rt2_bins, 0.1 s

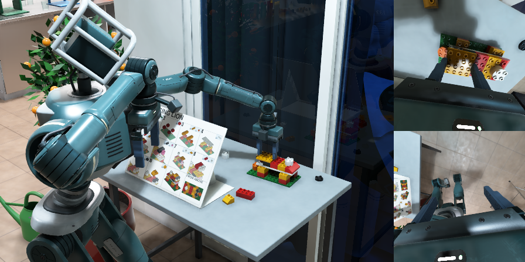R 279 -198 436, 0 0 -100, 1 -100 0, 110. L 508 531 89, 1 1 -100, 92 -40 1, 56. Base. Camera 669 -1255 988, -22 89 -41, 97 23 -3

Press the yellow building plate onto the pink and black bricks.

0 128 128 128 128 128 128 0 128 128 128 128 128 128 147 128 128 128
